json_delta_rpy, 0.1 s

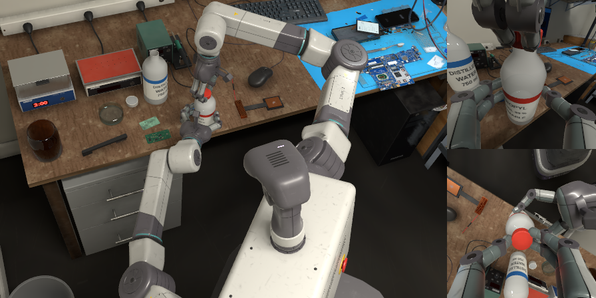R 462 -476 208, 0 0 -100, 19 98 0, 23, tips 0 -21 145, 12 19 146, -12 19 146. L 460 -468 123, 18 -94 -29, -98 -19 1, 56, tips 0 38 145, 12 -35 146, -12 -34 147. Camera 105 475 1401, 16 -54 -82, -92 -39 8

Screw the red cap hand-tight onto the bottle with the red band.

{"right": {"position": {"x": -0.2, "y": -0.3, "z": 0.2}, "rotation": {"roll": 0.0, "pitch": 0.3, "yaw": -5.3}, "grip": 0.07}, "left": {"grip": 0.33}}
